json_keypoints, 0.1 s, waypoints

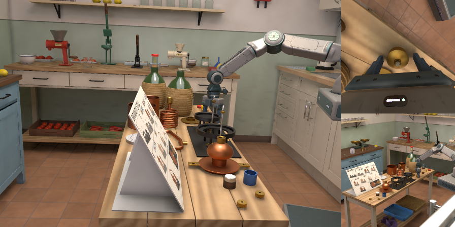R 699 1 780, 0 1 -100, -83 55 0, 81. Base. Camera 536 1678 1231, 22 -94 -25, -97 -24 5
{"arm": {"points": [698.6, -0.2, 900.0, 741.1, -27.3, 779.9, 656.8, 28.4, 780.1]}, "base": [0.0, 0.0, 0.000]}

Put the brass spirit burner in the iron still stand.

{"arm": {"points": [699.4, -1.0, 900.3, 724.3, -16.6, 780.0, 673.7, 17.4, 780.5]}}
